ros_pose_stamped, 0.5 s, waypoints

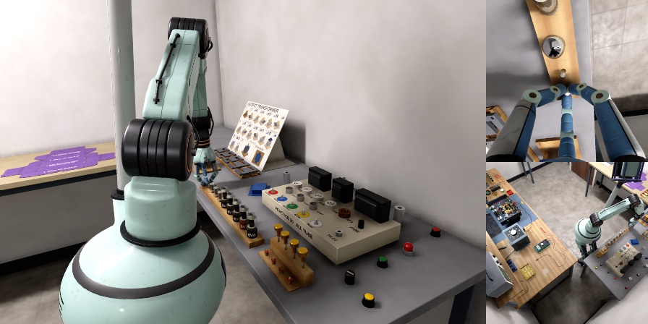R 202 473 34, 0 0 -100, -76 65 -1, 6, tips 0 -11 147, 10 6 148, -10 6 148. Base. Camera -104 -574 493, 39 86 -33, 90 -43 -5
pose: {position: {x: 0.2022, y: 0.4734, z: 0.0345}, orientation: {x: -0.418, y: 0.908, z: -0.003, w: 0.000}}
gripper: {position: 0.0065}
thumb: {thumb_x: 0.0000, thumb_y: -0.0110, thumb_z: 0.1473}
index: {index_x: 0.0098, index_y: 0.0055, index_z: 0.1477}
middle: {middle_x: -0.0100, middle_y: 0.0056, middle_z: 0.1478}
base: {forward: 0.0000, left: 0.0000, turn_left: 0.000}

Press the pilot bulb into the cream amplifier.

pose: {position: {x: 0.2021, y: 0.4734, z: 0.0441}, orientation: {x: -0.418, y: 0.908, z: -0.003, w: 0.000}}
gripper: {position: 0.0000}
thumb: {thumb_x: 0.0000, thumb_y: 0.0000, thumb_z: 0.1402}
index: {index_x: -0.0042, index_y: -0.0025, index_z: 0.1377}
middle: {middle_x: 0.0040, middle_y: -0.0024, middle_z: 0.1377}
base: {forward: -0.0001, left: 0.0001, turn_left: 0.000}
